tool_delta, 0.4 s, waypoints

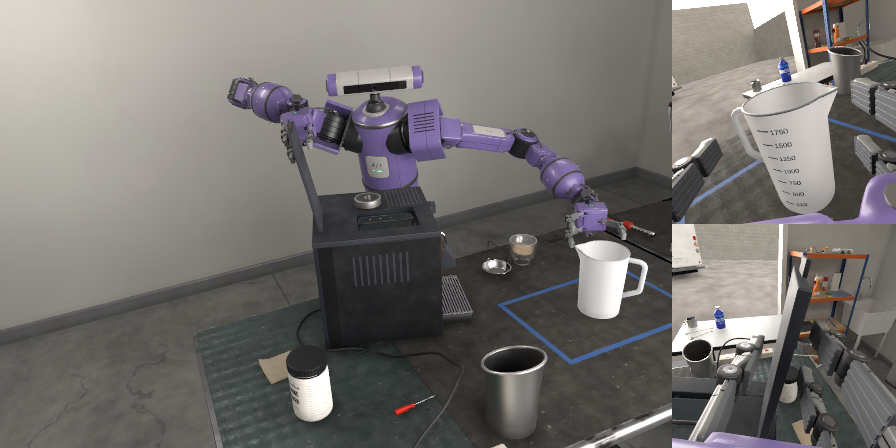R -143 424 1451, 5 17 -98, -98 17 -2, 44. L 712 797 1466, -23 4 -97, -97 3 23, 128. Camera 987, -4 42 91, 100 10 0

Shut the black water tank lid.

R501479505498500490482 L501501500500500500501
